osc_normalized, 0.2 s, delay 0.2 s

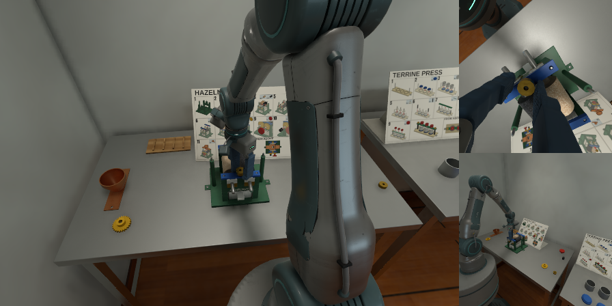R 459 84 156, -1 0 -100, 78 62 -1, 38. Base. Camera -80 147 713, 74 -6 -67, -9 -100 -2

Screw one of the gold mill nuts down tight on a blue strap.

[-0.052, 0.006, -0.001, 0.001, 0.008, 0.711, 0.16, 0.000, 0.000, 0.000]
